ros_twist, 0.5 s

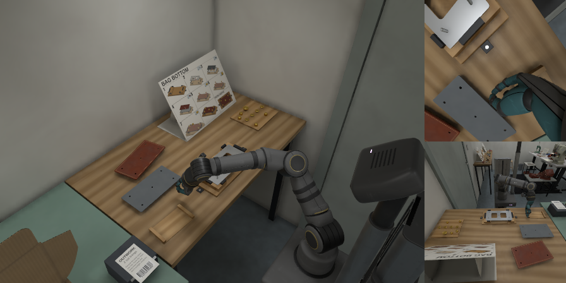R 587 169 83, 93 2 -37, -37 1 -93, 0, tips 19 50 96, 18 71 105, 5 29 66. Base. Camera -33 749 1006, 46 -60 -65, -79 -62 1

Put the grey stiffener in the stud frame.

twist: {linear: {x: 0.015, y: 0.039, z: -0.026}, angular: {x: -0.02, y: 0.03, z: -0.01}}
gripper: {position: 0.000}
thumb: {thumb_x: 0.000, thumb_y: 0.000, thumb_z: 0.000}
index: {index_x: 0.000, index_y: 0.000, index_z: 0.000}
middle: {middle_x: 0.000, middle_y: 0.000, middle_z: 0.000}
cmd_vel: {linear: {x: 0.000, y: 0.000}, angular: {z: 0.000}}
